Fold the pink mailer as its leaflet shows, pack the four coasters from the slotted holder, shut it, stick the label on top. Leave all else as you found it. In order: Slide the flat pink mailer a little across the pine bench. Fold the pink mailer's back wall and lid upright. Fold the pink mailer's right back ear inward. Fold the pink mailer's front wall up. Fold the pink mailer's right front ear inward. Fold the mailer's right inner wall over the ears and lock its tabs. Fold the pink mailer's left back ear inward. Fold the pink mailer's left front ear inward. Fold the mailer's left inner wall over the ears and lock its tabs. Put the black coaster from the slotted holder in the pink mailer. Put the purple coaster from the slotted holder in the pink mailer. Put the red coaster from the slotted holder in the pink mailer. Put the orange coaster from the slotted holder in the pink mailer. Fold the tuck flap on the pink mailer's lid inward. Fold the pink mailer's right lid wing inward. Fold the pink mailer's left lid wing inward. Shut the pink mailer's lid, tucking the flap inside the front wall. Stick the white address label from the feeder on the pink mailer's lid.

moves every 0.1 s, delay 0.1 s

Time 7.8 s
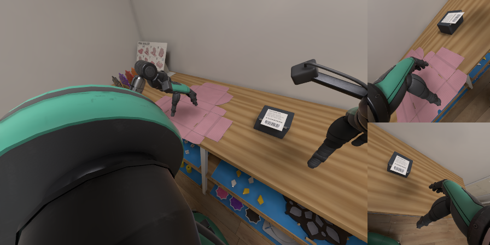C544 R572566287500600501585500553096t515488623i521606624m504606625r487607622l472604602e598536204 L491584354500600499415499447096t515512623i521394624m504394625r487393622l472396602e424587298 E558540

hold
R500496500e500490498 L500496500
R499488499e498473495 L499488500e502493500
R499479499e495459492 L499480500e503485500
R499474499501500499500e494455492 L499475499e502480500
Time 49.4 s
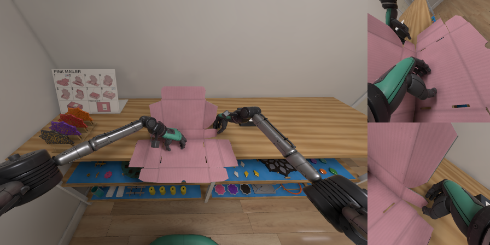C542 R548626371477597494474499596026t515527624i521568625m504567625r488568622l473570609e592584270 L492633345501600501403501476051t514485624i521419625m504419625r488419622l472417609e411572281 E500537

R500496459501500501500
R492496459503501501500 Lt499497500i500495500
R481499464506501502500i500499500
R471502471509502503500 Lt499498501
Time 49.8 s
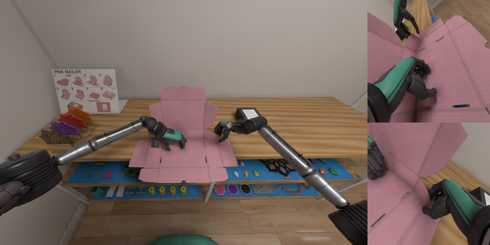C542 R545624354475597501475493597026t515527624i521568625m504567625r488568622l473570609e601588255 L492633345501600501403501476051t514485624i521419625m504420625r488419622l472417609e411572281 E500537

R475502481507502503500
R487501492
Lt500499500i499499501
Li499500501
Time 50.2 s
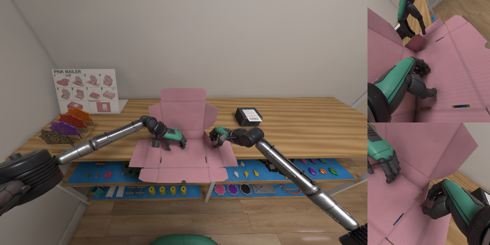C542 R538625349473596507477486596026t515527624i521568625m504567625r488568622l473570609e601591250 L492633345500600501403500476052t514485625i521416625m504421625r488419622l472417609e411572281 E500537

hold
Li499500500m500499500
Lt501499500i500501500
R499501501
Ri501499501 Li500502500m500499500
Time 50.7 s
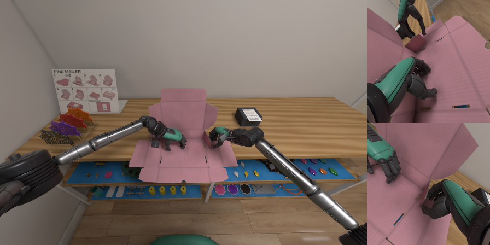C542 R538625349473596507477486596026t515527624i521568625m504567625r488568622l473570609e601591250 L492633345501600501403501476053t514486624i521417626m504420625r488419622l472417609e411572281 E500537

Lt501499500i499503500
hold
Ri500499500 Li499503500
R497501501501500500500 Lt502499500i499504500
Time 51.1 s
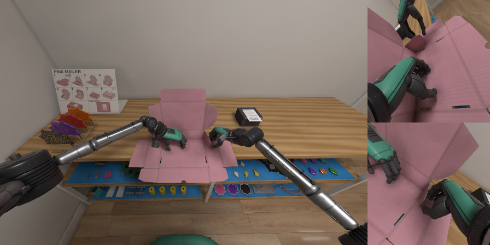C542 R538625349473596507477486596026t515527624i522567626m504567625r488568622l473570609e601591250 L492633345501600501403501476053t514487624i521417626m504420625r488419622l472417609e411572281 E500537

R484502501505501502500i500499499
R472503502509502503500i500500499 Li500504500
R467506505510503502500 Li500505499
R469509510509503502500i500502500
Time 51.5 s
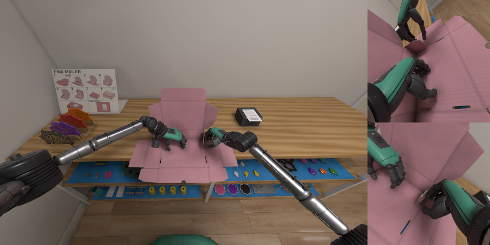C542 R530625350471594516480477595025t515527624i521566625m504567625r488568622l473570609e597594248 L492633345501600501403501476053t514487624i521418626m504420625r488419622l472417609e411572281 E500537

R472511516508502502500 Lt503498500
R477510519506501502500
R487505513504501501500 Li500501501
R497501504500500500500
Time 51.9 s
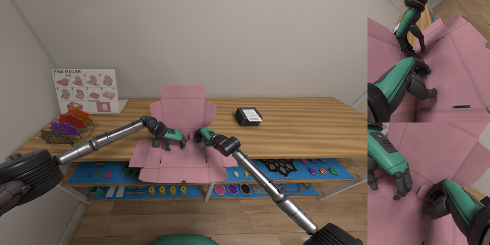C542 R519629356468591527483467593025t515527624i521567625m504566625r488568622l473570609e585600250 L492634345500600501403501476051t514487624i521422625m504419625r488419622l472417609e411572281 E500537

R507497494493498498500 Lt503499501
R515495487487497496500 Li499500501
R523493484487497496500m500502501
R530492484489497497500 Li499499500
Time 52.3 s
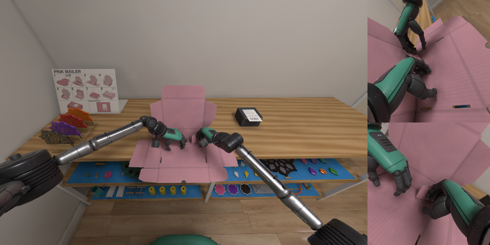C542 R525627351472595514479480596026t515527624i521567625m504567625r488568622l473570609e592597251 L492633345501600501403501476051t515486625i521422626m504419625r488419622l472417609e411572281 E500537

R536490489491497498500m500501500
R536490495494498499500m500499500
R523493500497499499500 Li500498500
Rm500499500
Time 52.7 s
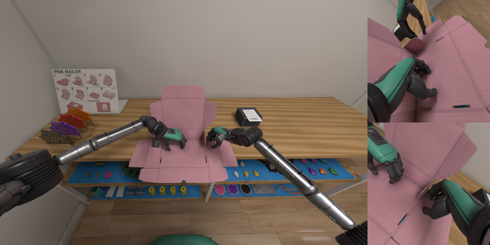C542 R538623347473596505476489596026t515527624i521567625m504568626r488568622l473570609e601590250 L492633345500600501403501477051t515486625i521422625m504420625r488419622l472417609e411572281 E500537

R500500501499500500500
Lt503500500i500497500
hold
hold
